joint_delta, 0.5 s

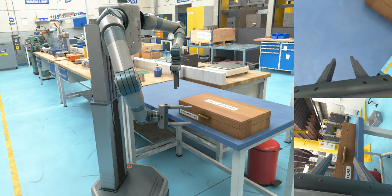R joints 41 46 -123 104 -75 -81 40, 478 -208 73, 94 35 -5, -4 -4 -100, 81. L joints 74 63 -123 139 -134 68 -93, 314 307 97, 0 0 -100, -2 -100 0, 56. Torso joints 920. Base. Camera 647 -1447 566, -30 91 -30, 95 29 -5

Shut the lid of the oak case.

R521611516666575583340540 L500500500499500500500500 B500500500
